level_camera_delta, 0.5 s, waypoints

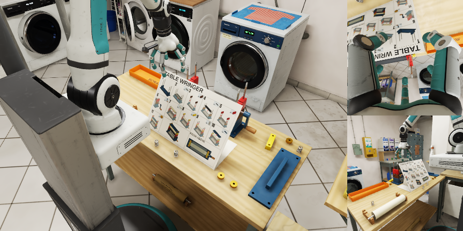R -20 563 969, 14 99 6, 35 -10 93, 123, tips 0 -70 147, 66 -21 147, 41 56 147, -41 56 147, -66 -22 147. Base. Camera 879, 0 67 75, 100 1 0

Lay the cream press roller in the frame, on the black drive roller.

R330542544497496497501t500500500i500500500m500500500r500500500l500500500 B500500500
